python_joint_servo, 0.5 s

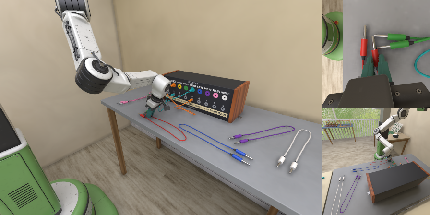R joints 117 55 -123 114 70 -79 -91, 536 -197 857, -6 42 -90, 99 14 0, 13. Torso joints 600. Base. Camera 4 -770 1289, 67 60 -45, 66 -75 -3
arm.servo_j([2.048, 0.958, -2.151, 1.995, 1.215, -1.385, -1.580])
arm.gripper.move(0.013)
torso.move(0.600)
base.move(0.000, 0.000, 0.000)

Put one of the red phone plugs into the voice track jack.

arm.servo_j([2.035, 0.972, -2.120, 1.971, 1.246, -1.392, -1.606])
arm.gripper.move(0.000)
